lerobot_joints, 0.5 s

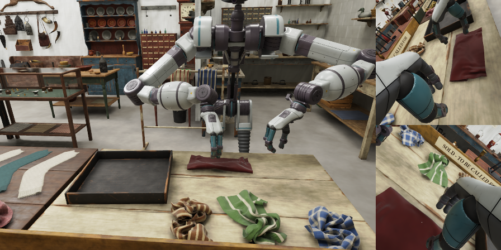R joints 51 47 -61 126 24 -77 58, 564 -106 892, 0 0 -100, 98 18 0, 70, tips 21 13 153, 30 103 154, 6 103 154. L joints 77 61 -83 118 71 -44 -3, 569 156 924, 1 0 -100, -50 86 0, 35, tips 22 -30 153, 30 -85 155, 6 -86 155. Torso joints 533. Base. Camera 1575 -107 1402, -93 -11 -36, -11 99 -2
{"right_j1.pos": 51.0, "right_j2.pos": 47.0, "right_j3.pos": -60.7, "right_j4.pos": 125.6, "right_j5.pos": 23.7, "right_j6.pos": -77.3, "right_j7.pos": 57.9, "right_grip.pos": 59, "right_thumb_x.pos": 21.2, "right_thumb_y.pos": 12.8, "right_thumb_z.pos": 153.0, "right_index_x.pos": 29.9, "right_index_y.pos": 102.9, "right_index_z.pos": 154.3, "right_middle_x.pos": 5.7, "right_middle_y.pos": 102.9, "right_middle_z.pos": 154.2, "left_j1.pos": 77.1, "left_j2.pos": 61.3, "left_j3.pos": -83.3, "left_j4.pos": 118.0, "left_j5.pos": 71.4, "left_j6.pos": -43.8, "left_j7.pos": -3.1, "left_grip.pos": 29, "left_thumb_x.pos": 21.8, "left_thumb_y.pos": -30.3, "left_thumb_z.pos": 153.2, "left_index_x.pos": 29.9, "left_index_y.pos": -85.2, "left_index_z.pos": 154.7, "left_middle_x.pos": 5.7, "left_middle_y.pos": -86.1, "left_middle_z.pos": 154.9, "t1.pos": 533.4, "forward.pos": 0.0, "left.pos": 0.0, "turn_left.pos": 0.0}

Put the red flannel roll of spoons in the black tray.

{"right_j1.pos": 49.8, "right_j2.pos": 44.8, "right_j3.pos": -60.9, "right_j4.pos": 124.4, "right_j5.pos": 20.5, "right_j6.pos": -79.6, "right_j7.pos": 61.0, "right_grip.pos": 59, "right_thumb_x.pos": 21.3, "right_thumb_y.pos": 12.6, "right_thumb_z.pos": 153.0, "right_index_x.pos": 29.8, "right_index_y.pos": 103.7, "right_index_z.pos": 154.3, "right_middle_x.pos": 5.8, "right_middle_y.pos": 103.1, "right_middle_z.pos": 154.2, "left_j1.pos": 77.1, "left_j2.pos": 61.4, "left_j3.pos": -83.3, "left_j4.pos": 118.0, "left_j5.pos": 71.4, "left_j6.pos": -43.7, "left_j7.pos": -3.2, "left_grip.pos": 30, "left_thumb_x.pos": 21.8, "left_thumb_y.pos": -30.0, "left_thumb_z.pos": 153.2, "left_index_x.pos": 29.9, "left_index_y.pos": -85.3, "left_index_z.pos": 154.7, "left_middle_x.pos": 5.7, "left_middle_y.pos": -86.2, "left_middle_z.pos": 154.9, "t1.pos": 533.4, "forward.pos": -0.1, "left.pos": -0.2, "turn_left.pos": 0.0}
